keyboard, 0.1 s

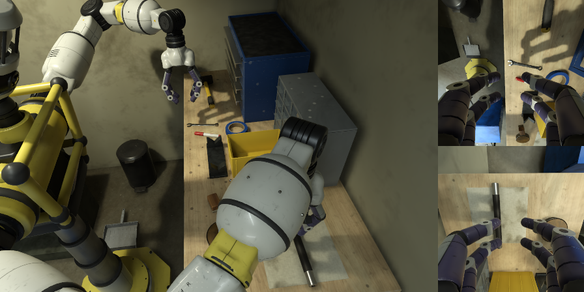R 157 733 437, 0 100 0, -99 0 -10, 50, tips 29 -38 235, 29 38 235, -29 38 234, -29 -38 234. L -212 692 1119, 2 99 -14, 100 0 10, 52, tips 29 39 234, 29 -39 235, -29 -39 235, -29 39 235. Camera 883, -4 68 73, 100 6 0

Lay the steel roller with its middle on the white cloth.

esc
